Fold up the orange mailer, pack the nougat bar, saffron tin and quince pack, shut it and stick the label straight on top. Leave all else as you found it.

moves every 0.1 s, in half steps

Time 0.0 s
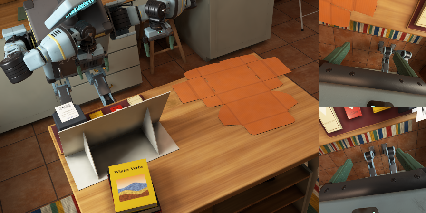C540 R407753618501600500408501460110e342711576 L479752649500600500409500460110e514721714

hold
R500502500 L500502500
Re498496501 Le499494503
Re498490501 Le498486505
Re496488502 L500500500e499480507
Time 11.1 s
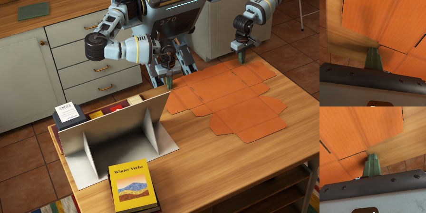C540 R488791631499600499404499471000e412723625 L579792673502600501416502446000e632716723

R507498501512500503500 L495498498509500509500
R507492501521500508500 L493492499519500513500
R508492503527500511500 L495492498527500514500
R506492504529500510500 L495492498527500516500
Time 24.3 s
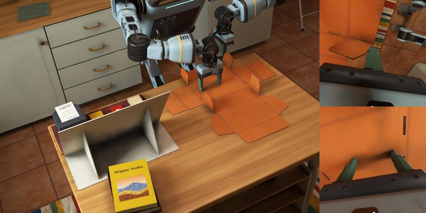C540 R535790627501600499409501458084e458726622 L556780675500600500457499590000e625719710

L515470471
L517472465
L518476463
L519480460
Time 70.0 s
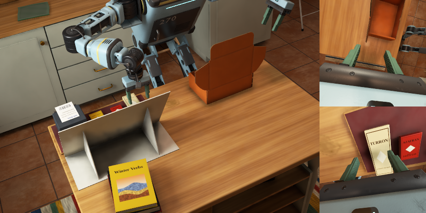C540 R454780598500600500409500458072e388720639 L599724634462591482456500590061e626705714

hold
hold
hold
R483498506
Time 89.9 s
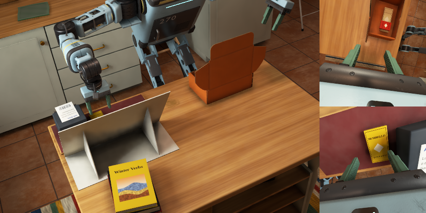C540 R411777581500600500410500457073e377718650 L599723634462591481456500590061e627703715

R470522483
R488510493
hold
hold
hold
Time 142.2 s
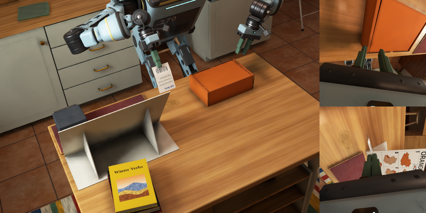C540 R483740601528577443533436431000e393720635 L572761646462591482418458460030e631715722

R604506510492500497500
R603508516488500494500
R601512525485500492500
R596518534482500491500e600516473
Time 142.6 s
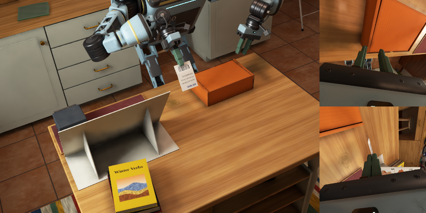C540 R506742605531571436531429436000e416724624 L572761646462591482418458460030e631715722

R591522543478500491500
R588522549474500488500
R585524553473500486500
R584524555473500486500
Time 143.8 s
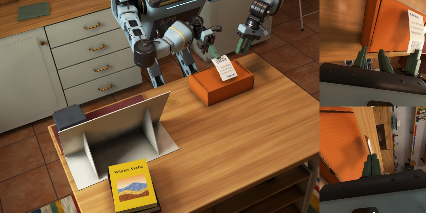C540 R545752628541534415514406469000e463736625 L572761646462591482418458460030e631715722

R495516504
R494530510
R492534511
R494530510
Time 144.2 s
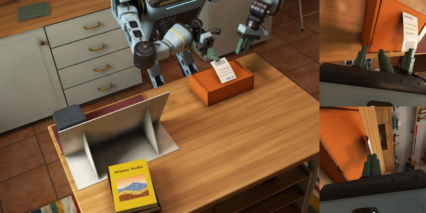C540 R544757630541534416514406469000e463739625 L572761646462591482418458460030e632715722

R494530510
R496530511
R496526511
R496526511e502508504
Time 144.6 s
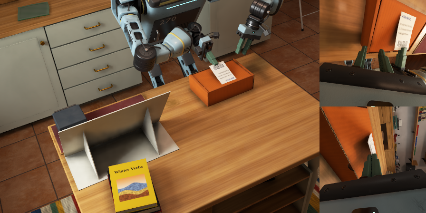C540 R543764632541534416514406469000e463743626 L572761646462591482418458460030e632715722

R495524509
R496520506
R497512504501500502500
hold
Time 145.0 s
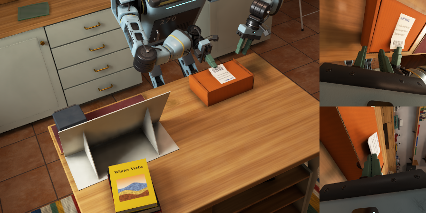C540 R542768633541534416515406469000e463745627 L572761645462591482418458460030e632715722

hold
L489502481502500495500
L480504458506500488500
L471504439509500482500
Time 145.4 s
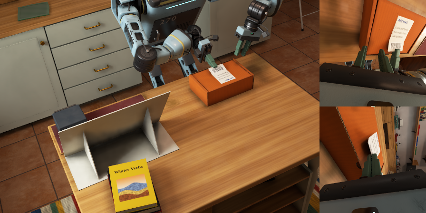C540 R542768634541535416515406469000e463745627 L570762641466593484417462459030e628714716

L467506425511500477500e434472403
L461506419510500475500
L461508417510500475500
L457516423512500474500
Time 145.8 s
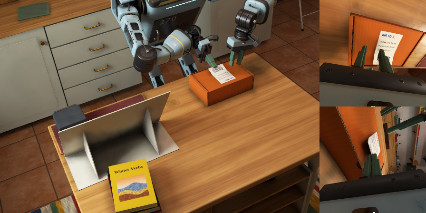C540 R542768634541535416515406469000e463745627 L562763624483598492412481457030e611709695

L454526431512500474500
L457532452509500478500
L466538474506500484500
R500500500498500501500 L481536489
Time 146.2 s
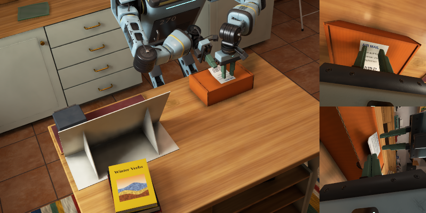C540 R542768634541535416515406469000e463745627 L553770613499600500410499457030e590711681

L496532497501500497500e488508493
L502518499
R500500500500500500510
R498498501
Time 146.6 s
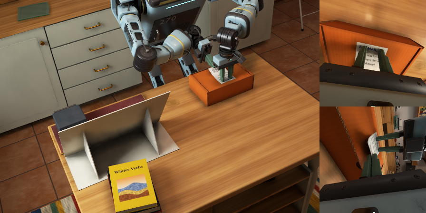C540 R542768634541534415515406469008e463744627 L552772613500600500410500457030e589711680

R498494505
R492492520
R479492530503500501504 L500510500
R463484515508500503500e470540507 L500500500
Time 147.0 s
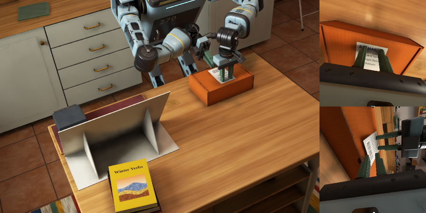C540 R540766638541535416515406469014e464745628 L552772613500600500410500457030e589711680

R448474489512500507508e433578516 L499490503
R435466465515500508500e414552505 L489488523
R429460448517500508511 L480494543
R430462440515500508500 L486512531
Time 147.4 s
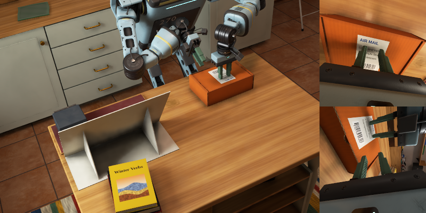C540 R526759631539547421520412458033e446754628 L550771618500600500410500457030e592710682

R429466439515500508512 L496522511
R427470435515500508500 L500506500
R430470436514500507510 L499490503
R435472438514500507500 L489488523
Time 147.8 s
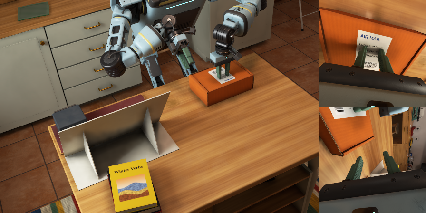C540 R510752617536558427525418448056e425746626 L549772619500600500410500457030e593710682

R440474444512500507504 L482496542
R453480458509502505500 L486512531
R468486471505502502500e461474507 L496522511
R484494485503500501500 L500506500
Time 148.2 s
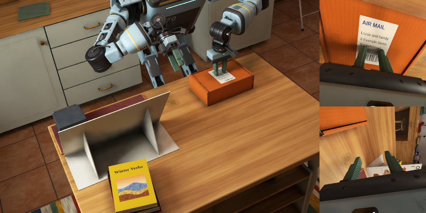C540 R500747608534564431528423442060e411739628 L546773625500600500410500457030e596710684

R496498495 L497490504
L489488523500500500500e507484506
R500500500 L481496540e513486509
L486512531
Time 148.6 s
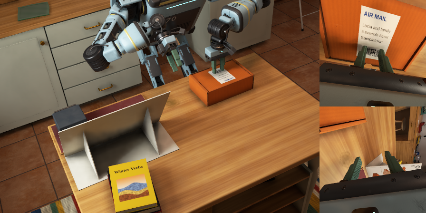C540 R499747607534564431528423442060e410739629 L544771630500600500410500457030e597708685

L496524511
L500520500
hold
hold
hold
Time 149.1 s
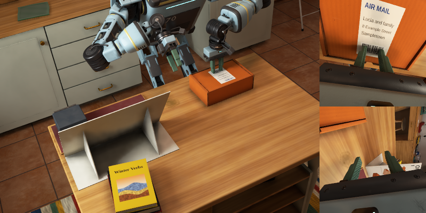C540 R499747608534564431528423442060e410739629 L543773631500600499410500457030e598709685

hold
R501502497
R503502496
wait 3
L503490501
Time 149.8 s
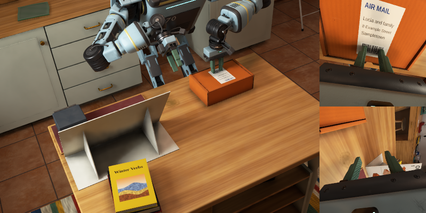C540 R500747607534564431528423442060e410739629 L543773631500600499410500457030e598709685

L509462505502500499503
L523436511500500500500
L538430524500500500507e535460532
R500500500 L557444535e550464545
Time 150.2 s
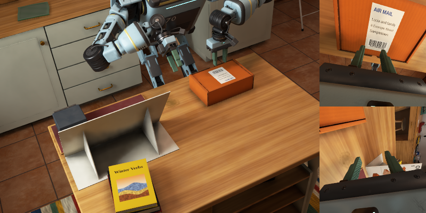C540 R499747607534564431528423442060e410739629 L548762634500600500410500456039e602703689

L569460543500500500507e558478552
L575470546e561484559
L576470548500500500506
L576470548
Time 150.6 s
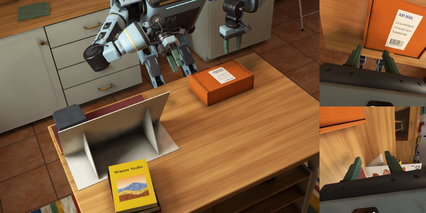C540 R500747607534564431528423442060e410739629 L564754644500600499410500456052e616699702

L575474546502500499506
L570474544
L561476540
L547482529
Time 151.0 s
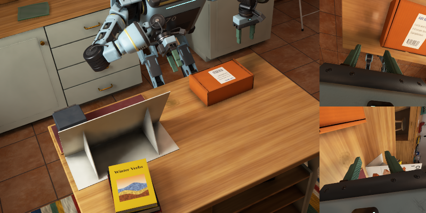C540 R500747607534564431528423442060e410739629 L580748653500600499410500456058e626699715

L531490519e515492531
L516496510e509496518
L506498504500500500503e503500505
L500500500
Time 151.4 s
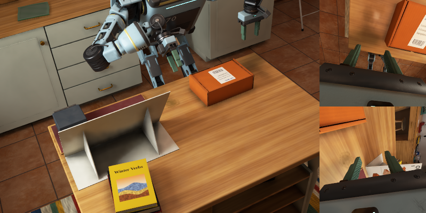C540 R499747607534564431528423442060e410739629 L584746656500600500410500457061e628698720

hold
hold
hold
hold
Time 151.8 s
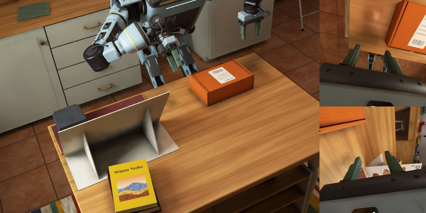C540 R500747607534564431528423442060e410739629 L584746656500600500410500457061e628698720

hold
hold
hold
hold
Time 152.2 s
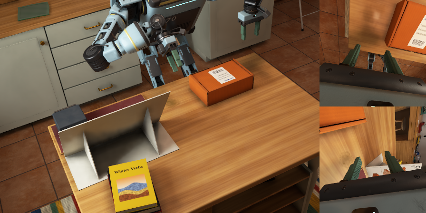C540 R500747607534564431528423442060e410739629 L584746656500600500410500457061e628698719

done
